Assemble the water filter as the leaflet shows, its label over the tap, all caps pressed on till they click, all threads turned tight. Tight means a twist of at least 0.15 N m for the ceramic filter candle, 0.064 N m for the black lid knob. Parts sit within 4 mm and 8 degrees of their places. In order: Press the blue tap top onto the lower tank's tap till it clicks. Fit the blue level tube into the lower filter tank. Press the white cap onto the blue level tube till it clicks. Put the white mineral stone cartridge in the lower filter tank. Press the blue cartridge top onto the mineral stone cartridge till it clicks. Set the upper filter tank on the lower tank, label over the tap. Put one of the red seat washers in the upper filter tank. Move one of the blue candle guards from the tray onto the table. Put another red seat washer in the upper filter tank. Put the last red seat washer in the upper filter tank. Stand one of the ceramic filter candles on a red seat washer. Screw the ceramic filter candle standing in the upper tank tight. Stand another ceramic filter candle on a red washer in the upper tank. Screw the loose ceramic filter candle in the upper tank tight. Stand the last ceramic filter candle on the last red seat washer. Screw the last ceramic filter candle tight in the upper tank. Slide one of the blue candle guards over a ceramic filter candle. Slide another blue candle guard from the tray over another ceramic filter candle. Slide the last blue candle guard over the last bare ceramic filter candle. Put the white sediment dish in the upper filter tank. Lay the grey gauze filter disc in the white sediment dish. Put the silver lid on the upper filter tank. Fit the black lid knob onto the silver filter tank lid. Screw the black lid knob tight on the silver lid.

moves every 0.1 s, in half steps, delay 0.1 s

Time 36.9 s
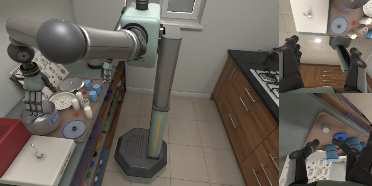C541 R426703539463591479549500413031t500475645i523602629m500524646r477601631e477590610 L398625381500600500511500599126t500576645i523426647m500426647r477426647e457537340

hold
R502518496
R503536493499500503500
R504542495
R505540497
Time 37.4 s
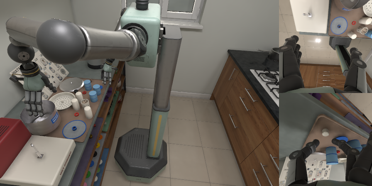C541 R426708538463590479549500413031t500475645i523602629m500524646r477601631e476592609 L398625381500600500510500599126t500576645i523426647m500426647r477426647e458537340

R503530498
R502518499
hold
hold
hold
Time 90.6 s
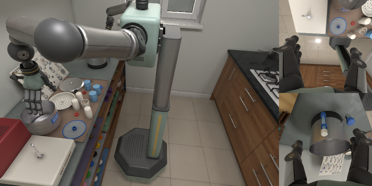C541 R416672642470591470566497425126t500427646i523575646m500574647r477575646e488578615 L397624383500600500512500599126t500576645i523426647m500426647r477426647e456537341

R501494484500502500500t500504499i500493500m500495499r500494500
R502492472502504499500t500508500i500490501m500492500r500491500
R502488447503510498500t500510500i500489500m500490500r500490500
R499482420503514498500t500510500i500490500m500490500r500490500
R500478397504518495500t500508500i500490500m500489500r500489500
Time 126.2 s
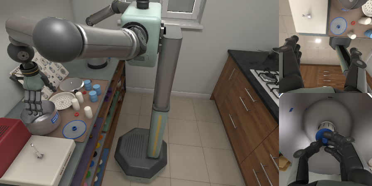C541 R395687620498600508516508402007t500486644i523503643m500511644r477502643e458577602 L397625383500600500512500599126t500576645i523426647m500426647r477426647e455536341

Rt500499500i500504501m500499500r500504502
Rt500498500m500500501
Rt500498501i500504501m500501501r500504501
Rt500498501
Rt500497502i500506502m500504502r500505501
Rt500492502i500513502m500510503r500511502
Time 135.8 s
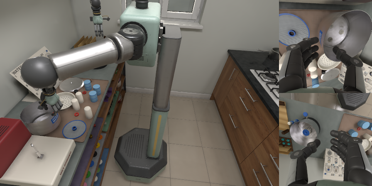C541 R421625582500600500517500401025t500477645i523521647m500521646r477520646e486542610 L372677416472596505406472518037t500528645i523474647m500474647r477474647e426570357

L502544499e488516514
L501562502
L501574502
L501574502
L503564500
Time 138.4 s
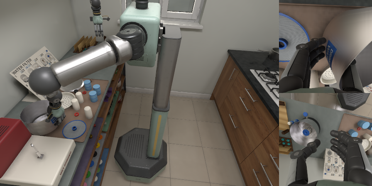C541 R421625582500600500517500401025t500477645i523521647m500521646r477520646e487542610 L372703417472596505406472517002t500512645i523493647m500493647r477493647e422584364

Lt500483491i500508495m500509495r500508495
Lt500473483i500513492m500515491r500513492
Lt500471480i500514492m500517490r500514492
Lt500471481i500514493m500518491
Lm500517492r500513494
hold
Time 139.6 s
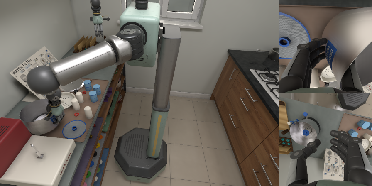C541 R420625582500600500517500401025t500477645i523521647m500521646r477520646e487542610 L372698417473596505405473518000t500509644i523496645m500494646r477497645e422582363

L502420499e509454481
L500416500m500518491
L503418500
L501420502
L500420500
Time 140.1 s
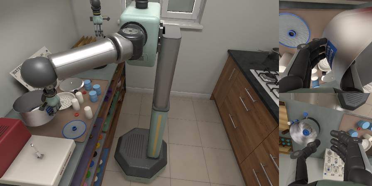C541 R421625582500600500517500401025t500477645i523521647m500521646r477520646e487542610 L373678417473596505405473518000t500509644i523496645m500494646r477497645e425571358

L500420500
L503420500e512466489
L503420500e511462492
L503420500e513464491
L504430499e513470491
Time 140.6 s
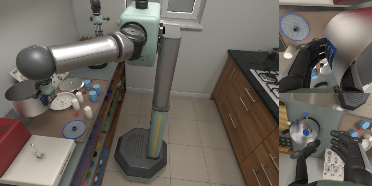C541 R421625582500600500517500401025t500477645i523521647m500521646r477520646e487542610 L372657417473596505405473518000t500509644i523496645m500494646r477497645e428561355

L503440500
L502458499
L502472499
L502484499
hold
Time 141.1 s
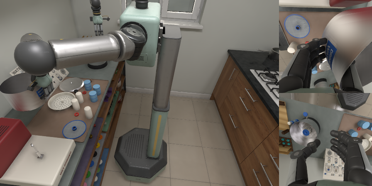C541 R421625582500600500517500401025t500477645i523521647m500521646r477520646e487542610 L372646416473596505405473518000t500509644i523496645m500494646r477497645e430555354

Li500514494m500519490
L503494500502500506500
hold
L504494499502500506500
hold
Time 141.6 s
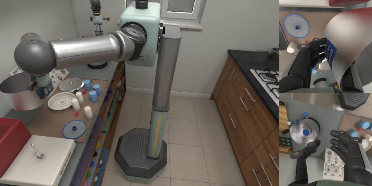C541 R421625582500600500517500401025t500477645i523521647m500521646r477520646e487542610 L372646417473596505406472518000t500509644i523496646m500494646r477497645e430555353

hold
hold
B501495497
B502486492
B504476487
L502492513499500506500 B506467482
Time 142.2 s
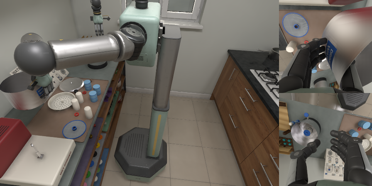C541 R422624584500600501516501401025t500477645i523521647m500521646r477520646e488542613 L372646419472596506406472518000t500509644i523496646m500494646r477497645e429555357

R504504515498502501500 B507458477
B507452473
B508446470
B509442467
B509439466
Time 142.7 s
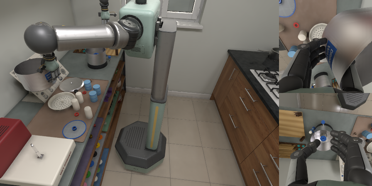C541 R432625618500600500506500400025t500477645i523521647m500521646r477520646e501543639 L367646459473596508408472527000t500509644i523496646m500494646r477497645e419555389

B509438466
B509437465
B509439465
B509443468
B508449471
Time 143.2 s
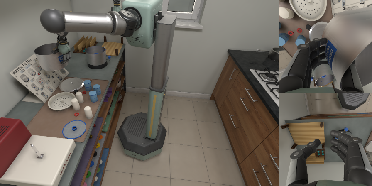C541 R453625662500600500492500400025t500477645i523521647m500521646r477520646e524542674 L367646513474596512412472539000t500509644i523496646m500494646r477497645e409555437

B507454474
B506463479
B505472484
B504480488
L500496493 B502490495
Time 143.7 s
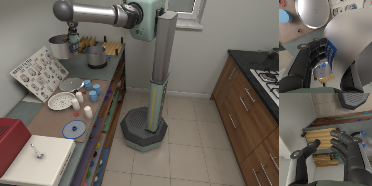C541 R471625691500600500483500401025t500477645i523521647m500521646r477520646e542542696 L372646550475596514417471547000t500509644i523496646m500494646r477497645e407555470

hold
hold
hold
hold
hold
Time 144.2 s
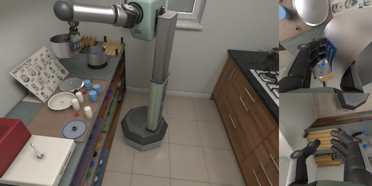C541 R472624693500600501483501402025t500477645i523521647m500521646r477520646e544542698 L372646552475596514417471547000t500509644i523496646m500494646r477497645e406555474

hold
Lt500472482i500514493m500520489r500512494
hold
hold
E503500
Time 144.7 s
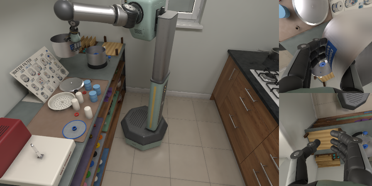C541 R472625694500600500483500402025t500477645i523521647m500521646r477520646e544542698 L372646554475596514417471548000t500509644i523496646m500494646r477497645e406555474

E519498
E549495
E583491
E611488
E627486
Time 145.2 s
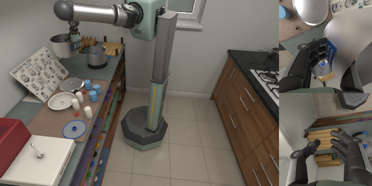C541 R472625694500600500483500402025t500477645i523521647m500521646r477520646e544542698 L372646553475596514417471548000t500509644i523496646m500494646r477497645e406555474

E629485
E615487
E588490
E552494
hold
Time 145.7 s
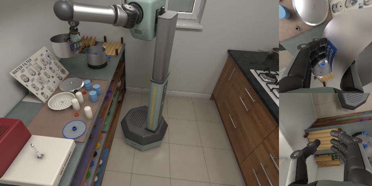C541 R472625694500600500483500402025t500477645i523521647m500521646r477520646e544542698 L372646553475596514417471548000t500509644i523496646m500494646r477497645e406555474

hold
hold
hold
hold
hold
L508496506502498504500
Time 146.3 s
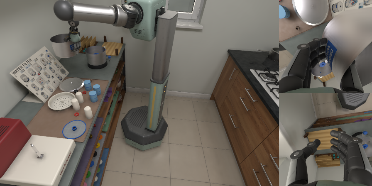C541 R472625694500600500483500402025t500477645i523521647m500521646r477520646e544542698 L372646553475596514417471548000t500509644i523496646m500494646r477497645e406555474

L517496515
L528498533502494504500
L537500548502490506500
L547504562502488506500
L554506569502488504500
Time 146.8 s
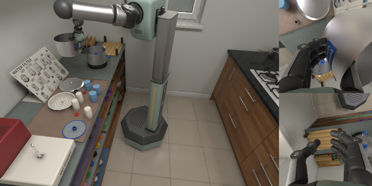C541 R472625693500600501483501402025t500477645i523521647m500521646r477520646e544542698 L378647562474596513414471542000t500509644i523496646m500494646r477497645e404555481

L556506573502486504500e481492595
L558504575502486506500e486488605
L556504571502486506500e494480604
L556504571504486504500e502480608
L556506571502486504500e508490610
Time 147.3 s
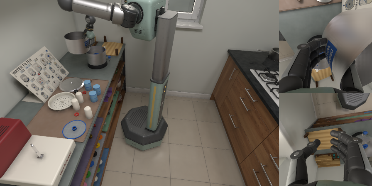C541 R472625694500600500483500402025t500477645i523521647m500521646r477520646e544542698 L394650582472595509410470531000t500509644i523496646m500494646r477496645e399552507

L556506571502486506500e518484615
L556504571502486506500e526486613
L556502569502486504500e530498605
L558506571502486504500e540490606
L554506569502486506500e546492602
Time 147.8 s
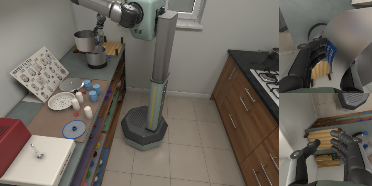C541 R472625694500600500483500402025t500477645i523521647m500521646r477520646e544542698 L409653603470595505406470518000t500509644i523496646m500494646r477496645e404549537

L549504561502488506500e543502586
L543502548502490504500e542498570
L528498533e535490550
L517496519500496504500e528490537
Le517494521
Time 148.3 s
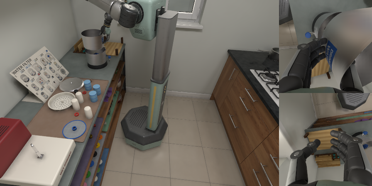C541 R472625694500600500483500402025t500477645i523521647m500521646r477520646e544542698 L420655617469595503405469509000t500509644i523496646m500494646r477496645e415548558

L502496498
hold
hold
L502500498500500506500
L504508498
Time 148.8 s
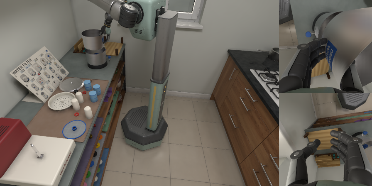C541 R472625694500600500483500402025t500477645i523521647m500521646r477520646e544542698 L420656618469595502405469508000t500509644i523496646m500494646r477496645e416547559

L506520498
L504530496m500521488
L504532496500498506500
L502526496
L504520496500500502500
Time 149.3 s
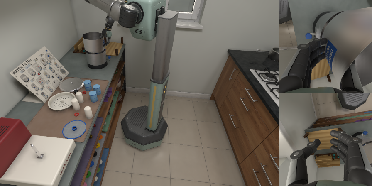C541 R472625694500600500483500402025t500477645i523521647m500521646r477520646e544542698 L420664618468595502406468508000t500509644i523496646m500494646r477496645e417552562

L502514496502500500500
L502510496502500500500
L500504498500500500500
L500500498500500500500
hold
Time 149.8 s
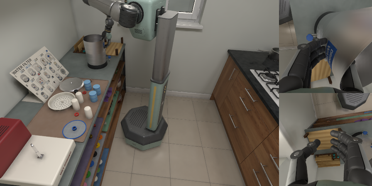C541 R472625694500600500483500402025t500477645i523521647m500521646r477520646e544542698 L421667618471596502405471508000t500509644i523496646m500494646r477497645e416556562

hold
L502502496500500498500t500478488i500510495m500516492r500508497
Lt500492497i500503499m500506498r500503499
Lt500501500i500499500m500499500r500499500
hold
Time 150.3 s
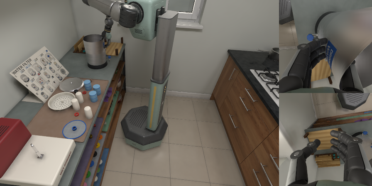C541 R472625694500600500483500402025t500477645i523521647m500521646r477520646e544542698 L421667618473596502404473508000t500510644i523496646m500494646r477497645e415556561

Lt500500499i500499500m500499500r500499500
Lt500500499i500499500m500499500r500499500
L500500496t500502499i500496500m500497500r500496500
Lt500507500i500489500m500491500r500489500
Lt500513500i500485500m500486500r500485501
Lt500513501i500486501r500486501
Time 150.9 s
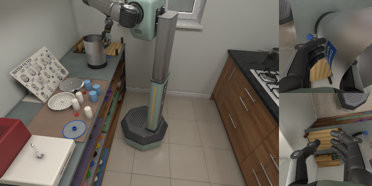C541 R472625694500600500483500402025t500477645i523521647m500521646r477520646e544542698 L420668618472596502404472508010t500515644i523489646m500488646r477490645e415556561

Lt500508501r500491501
Lt500503501i500496501
L502496498
L502486498e506486504
L502470498e504476498
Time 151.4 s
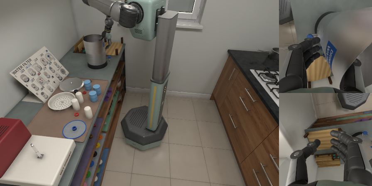C541 R472625694500600500483500402025t500477645i523521647m500521646r477520646e544542698 L421667618472596502404472508029t500524645i523478647m500478646r477479646e415556561

L502444498
L502422496
L502416496e507446486
L500416496e521426489
L500434498e522438493
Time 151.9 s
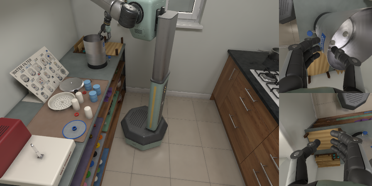C541 R472625694500600500483500402025t500477645i523521647m500521646r477520646e544542698 L421650618472596502404472508029t500524645i523478647m500478646r477478646e416545558

L502458498
L502480498
hold
hold
hold
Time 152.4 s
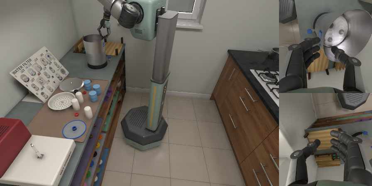C541 R472625694500600500483500402025t500477645i523521647m500521646r477520646e544542698 L420642618472596502404472508029t500524645i523478647m500478646r477478646e419535556

hold
hold
hold
L502498494
hold
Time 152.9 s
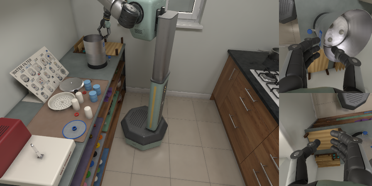C541 R472625694500600500483500402025t500477645i523521647m500521646r477520646e544542698 L421642618472596502404472508029t500524645i523478647m500478646r477478646e419535556

hold
L502500498
hold
Lt500502501i500496501m500498501r500495502
Lt500515504i500482503m500485504r500481504
Lt500530504i500454501m500467504r500455501
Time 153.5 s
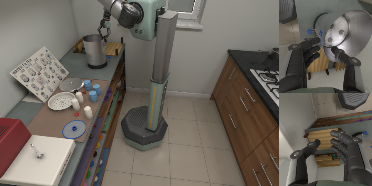C541 R472625694500600500483500402025t500477645i523521647m500521646r477520646e544542698 L421642618472596502404472508030t500524645i523477647m500477646r477478647e419535556

Lt500544500i500432487m500456500r500432487
Lt500540496i500439480m500462496r500439480
Lt500528495r500461481
Lr500483488
Li500492494m500496499r500493494
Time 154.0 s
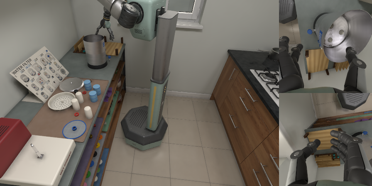C541 R472625694500600500483500402025t500477645i523521647m500521646r477520646e544542698 L421642618472596502404472508122t500569647i523405635m500430648r477404635e419535556

Li500497497
Li500498499 B500498504
B502492516
B504483533
B506475548
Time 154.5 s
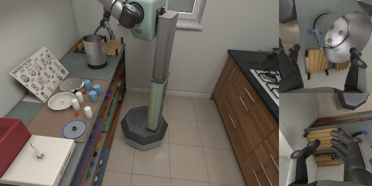C541 R470624694500600501485501401025t500477645i523521647m500521646r477520646e541542700 L420642617472596501404472506126t500575645i523397629m500426646r477398629e419536556

B507470559
B508468563
B508468563
B507469561
B506475551
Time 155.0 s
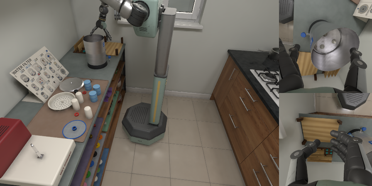C541 R444625696500600500506500400025t500477645i523521647m500521646r477520646e512542716 L411642610473596495405472485126t500576645i523397629m500426646r477397629e424536549

B504482536
B502491519
hold
L506496495
hold
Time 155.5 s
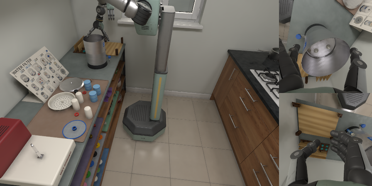C541 R430625693500600500518500402025t500477645i523521647m500521646r477520646e495542721 L408642604473596492407472474126t500576645i523397629m500426646r477397629e428535545

hold
hold
hold
hold
hold
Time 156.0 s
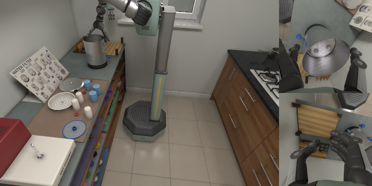C541 R430625693500600500518500402025t500477645i523521647m500521646r477520646e496542721 L408642604473596492407472474126t500576645i523397629m500426646r477397629e428535545

hold
L502498494t500499500m500501500
L500502485500492500500t500496500m500504500
L499508470501482498500t500493500m500507500
L497516443501466496500t500490500m500510500
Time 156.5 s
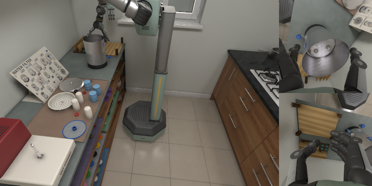C541 R430625693500600500518500402025t500477645i523521647m500521646r477520646e496542721 L408642602474596491408472472126t500574645i523397629m500427647r477397629e427536545

L494524417503452497500t500489500m500510500
L493530395503440497500t500490500m500511500e484516436
L491534380506430495500t500492500m500511500e490506430
L490534376506426495500t500494500m500511500e492512418
L490534376506426495500t500494500m500511500e492528403
